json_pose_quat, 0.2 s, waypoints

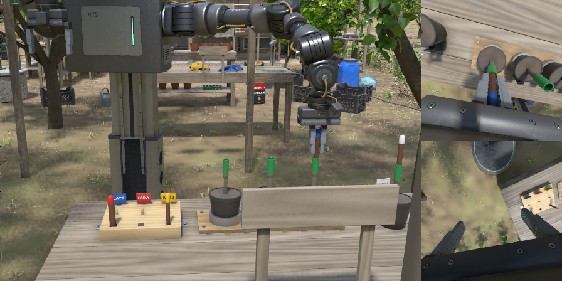R 370 -115 487, 0 0 -100, 0 100 0, 110. L 446 698 225, 0 0 -100, 21 -98 0, 14. Base. Camera 1736 555 588, -96 -12 -26, -13 99 0
{"right": {"position": [0.370, -0.115, 0.487], "rotation": [0.000, -0.001, -1.000, 0.000], "gripper": 0.110}, "left": {"position": [0.446, 0.698, 0.225], "rotation": [0.001, 0.994, 0.105, 0.001], "gripper": 0.014}, "base": [0.000, 0.000, 0.000]}

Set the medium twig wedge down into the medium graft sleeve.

{"left": {"position": [0.446, 0.698, 0.222], "gripper": 0.010}}
